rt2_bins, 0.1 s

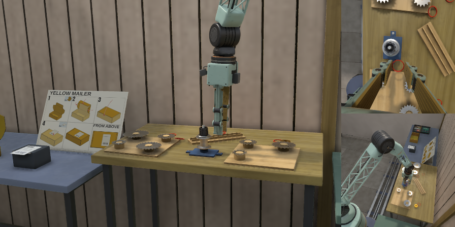R 594 -462 102, 6 0 -100, -6 -100 0, 39. Base. Camera 228 912 463, 37 -90 -21, -93 -37 -4

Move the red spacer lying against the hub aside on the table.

0 131 113 123 128 132 128 211 128 128 128
